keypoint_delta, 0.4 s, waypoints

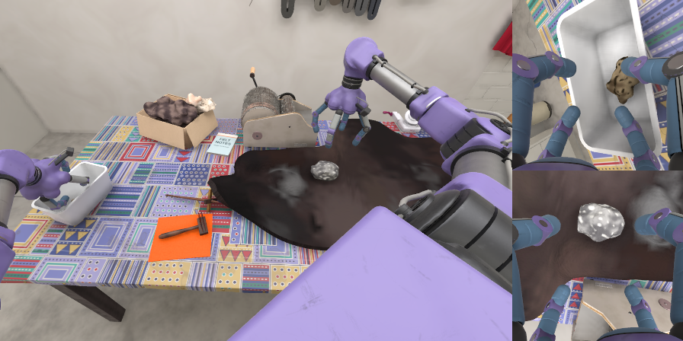R 292 522 710, -5 100 -9, -84 1 54, 126, tips 0 -73 179, 72 0 179, 0 73 179, -73 0 179. L -669 621 557, -23 80 55, 97 14 21, 82, tips 0 52 179, 49 0 179, 0 -49 179, -49 0 179. Camera 1532, 0 71 71, 100 0 0

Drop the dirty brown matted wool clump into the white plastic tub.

R500500500496500502504500498t500500500i500500500m500499500r500500500 L500500499517503505483499497t500507500i511500500m500490500r489500500
